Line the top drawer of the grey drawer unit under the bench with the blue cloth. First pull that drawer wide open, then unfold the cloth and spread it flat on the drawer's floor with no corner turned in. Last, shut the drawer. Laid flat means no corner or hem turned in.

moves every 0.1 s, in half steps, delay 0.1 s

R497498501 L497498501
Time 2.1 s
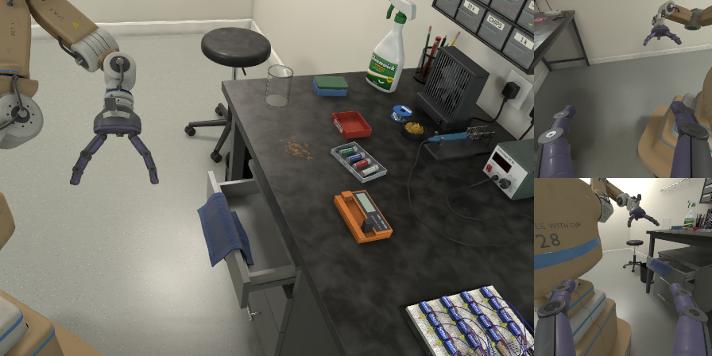C541 R410669310503513599600508496126t500426646i500574647e351662239 L440652414513550414401499485126t500575646i500426647e378586482

R497494501 L497494501
R497482501e504488505 L497482501e504484500
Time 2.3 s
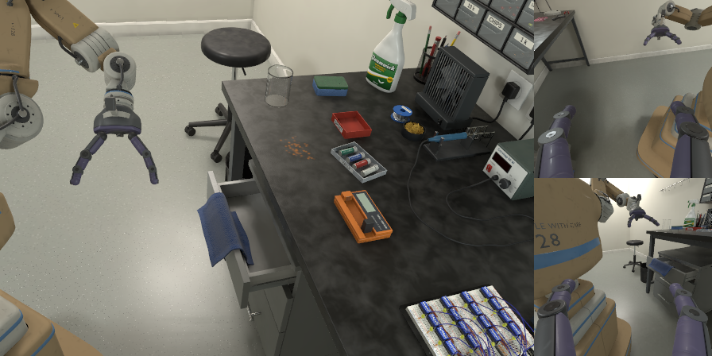C541 R410669310503513599600508496126t500426646i500574647e351662239 L440652414513550414401499485126t500575646i500426647e378586482

R498468499e505474507 L497468501e507464499
R497456501e506462510 L497458501e510452498
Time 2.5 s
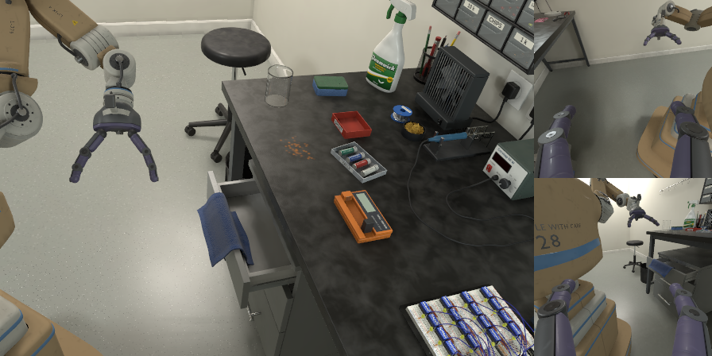C541 R410666310504513599600508495126t500426646i500574647e351660239 L440648414513550414401499485126t500575646i500426647e378583482

R497448501e507458508 L497450501499500497500e508444493
R497446501e505454507 L497448501e509440491
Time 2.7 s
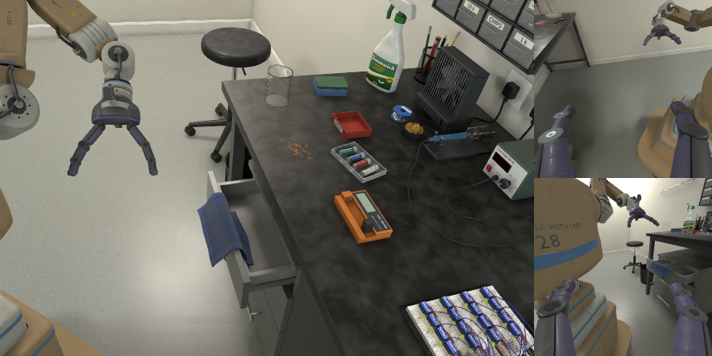C541 R410660310504513599600508495126t500426646i500574647e352655240 L440643414513549414401500485126t500575646i500426647e378577481

R497452501e503454506 L496452498e511446497
R497452501e505454507 L498452499e509450500
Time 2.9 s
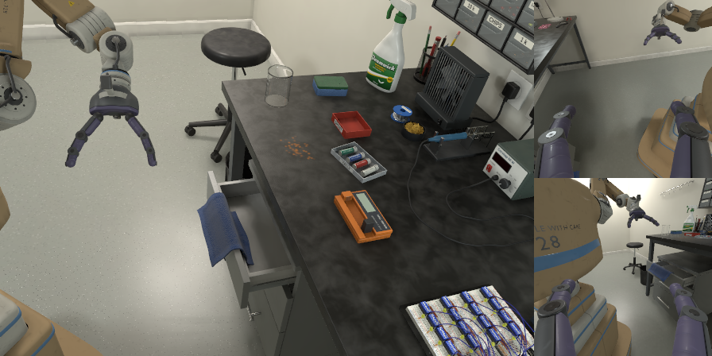C541 R410655310504513599600508495126t500426646i500574647e352650241 L440638414513549414401500485126t500575646i500426647e379571480

R497454501e505452507 L496452503498500499500e506452501
R498454499e504452505 L495448502499500497500e498456504
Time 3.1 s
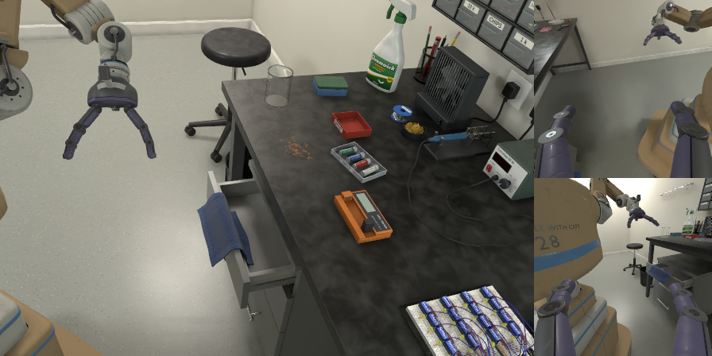C541 R410650310503513599600508496126t500426646i500574647e352645242 L440633414514549414401501485126t500575646i500426647e379565480

R498454499e504454505 L495446502499500497500e493460505
R497452501e503452506 L495444502499500497500e495458506
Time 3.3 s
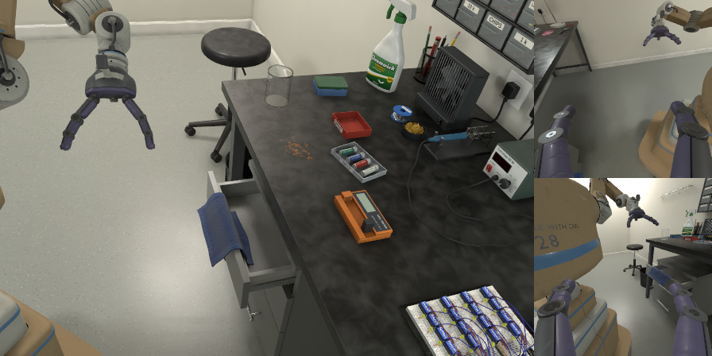C541 R410645310503513599600508496126t500426646i500574647e352640242 L439627414514548414401502485126t500575646i500426647e378560481

R497456501e503452506 L495448502499500497500e497458505
R497454501e506452505 L495446502499500497500e495458504
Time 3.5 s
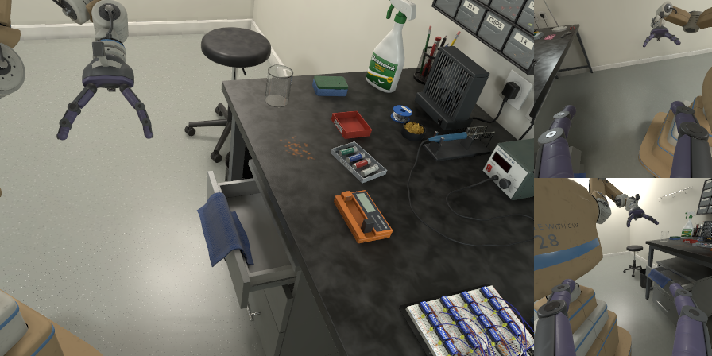C541 R410641310504513599600508495126t500426646i500574647e353635243 L439622414515548414401503485126t500575646i500426647e377556481

R497458501e505454507 L495452502e498462508
R500468500e504456505 L496462500498500499500e503466511
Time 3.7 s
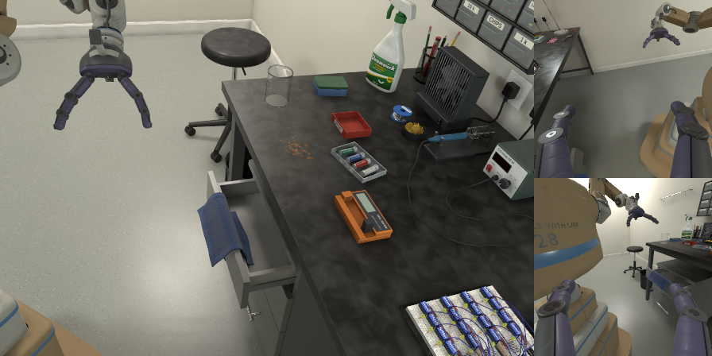C541 R410636310503513599600508496126t500426646i500574647e353630244 L439617414515548413401503485126t500575646i500426647e376551482

R498482499e501472503 L497478501e507478508
L497494501
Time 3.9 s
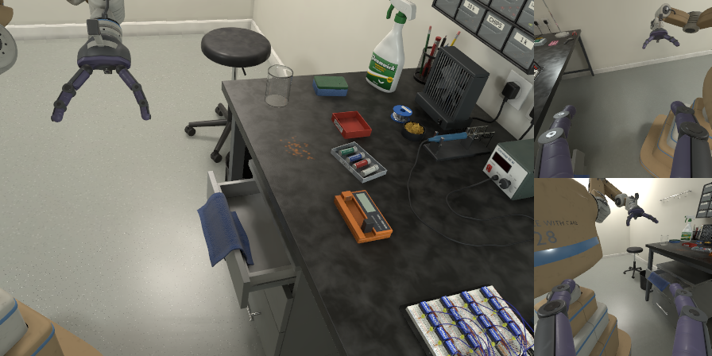C541 R410634310503513599600508496126t500426646i500574647e353627244 L439614414515547413401504485126t500575646i500426647e377549483

R497498501
hold
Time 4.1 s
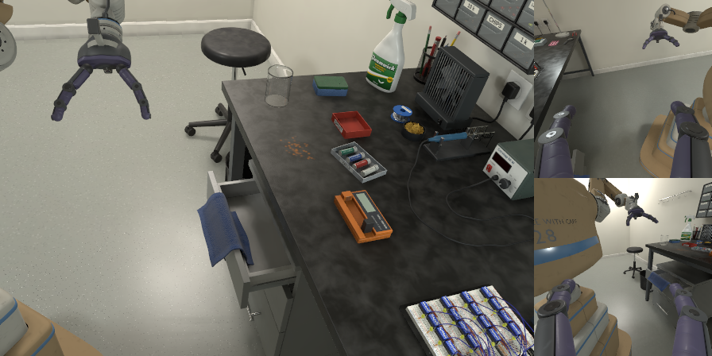C541 R410635310503513599600508496126t500426646i500574647e353627244 L439615414515547413401503485126t500575646i500426647e377549483

hold
hold
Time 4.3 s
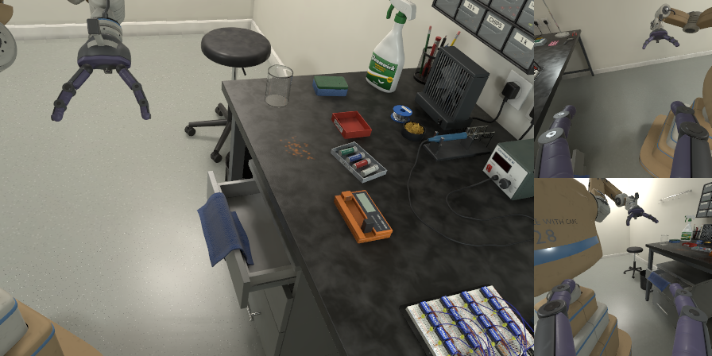C541 R410635310503513599600508496126t500426646i500574647e353627244 L439615414515547413401503485126t500575646i500426647e377549483

L504508505507508483500e501514512
L512522511516516465500e499528524
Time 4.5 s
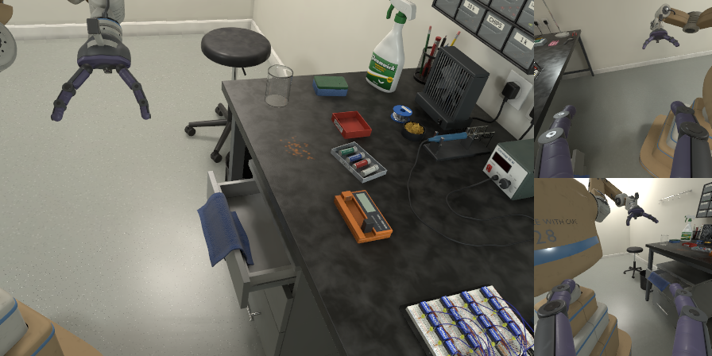C541 R410635310503513599600508496126t500426646i500574647e353627244 L439615415515548414401508487126t500575646i500426647e377550484

L519536519526526446500e500544534
L525546525534534432500e505548537
